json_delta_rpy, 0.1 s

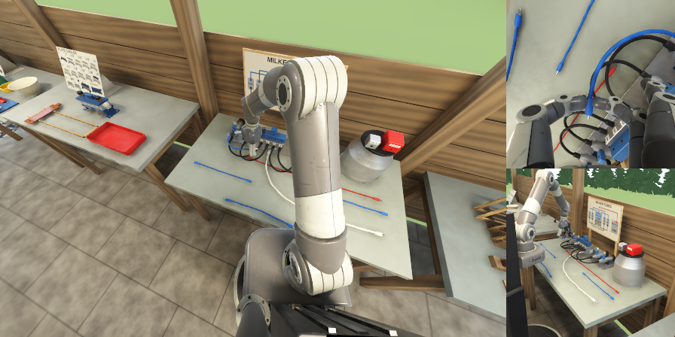R 601 192 167, 2 4 -100, 99 16 3, 6, tips 0 -17 157, 30 95 176, 0 12 159, -30 95 176. Base. Head 2 56. Camera 11 159 863, 56 2 -83, 3 -100 0

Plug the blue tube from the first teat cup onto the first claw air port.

{"arm": {"position": {"x": 8.5, "y": -7.4, "z": -1.7}, "rotation": {"roll": 0.2, "pitch": -1.0, "yaw": 9.0}, "grip": 0.00}}
